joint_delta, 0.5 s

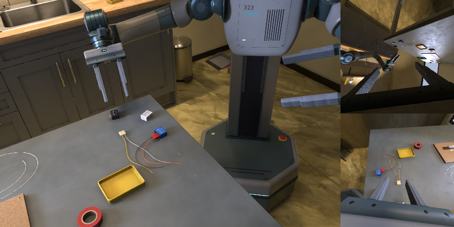R joints 9 71 18 118 -92 84 1, 535 -480 138, 53 31 -79, 43 -90 -7, 59. L joints 64 25 -29 89 -66 85 -21, 620 32 271, -18 -93 -32, 94 -6 -34, 128. Torso joints 574. Camera 1310 -102 679, -77 -20 -60, -19 98 -8

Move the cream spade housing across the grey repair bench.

R772466180411455614386483
